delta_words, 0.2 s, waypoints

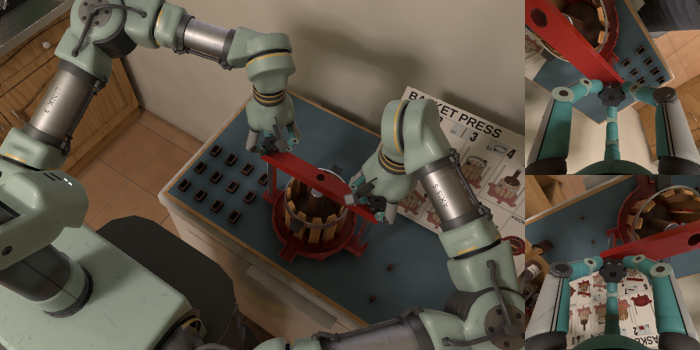R 201 722 377, 0 100 0, -10 0 100, 33, tips 0 -24 146, 21 13 147, -22 12 147. L -2 720 521, 0 100 0, -73 0 -68, 34, tips 0 24 146, 23 -12 146, -21 -13 146. Base. Camera 990, -2 85 52, 100 3 0

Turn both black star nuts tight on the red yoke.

R right 0 ccw 32 open 14t500493500i507503499m494505499 L right 0 ccw 32 open 13t500508501i505495500m493497500 B500500500
